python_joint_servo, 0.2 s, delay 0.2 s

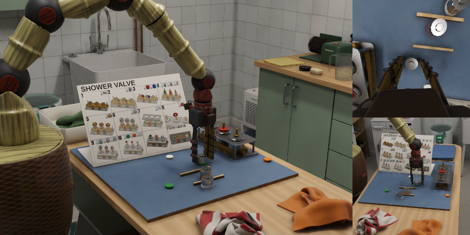R joints 5 33 33 76 0 38 70, 667 -56 47, 0 -1 -100, -97 -26 0, 55. Torso joints 329. Base. Camera -146 -1507 755, 42 85 -32, 90 -44 1
arm.servo_j([0.088, 0.570, 0.569, 1.326, -0.007, 0.667, 1.227])
arm.gripper.move(0.055)
torso.move(0.329)
base.move(0.000, 0.000, 0.000)

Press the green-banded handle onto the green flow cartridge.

arm.servo_j([0.089, 0.571, 0.570, 1.326, -0.007, 0.667, 1.225])
arm.gripper.move(0.028)
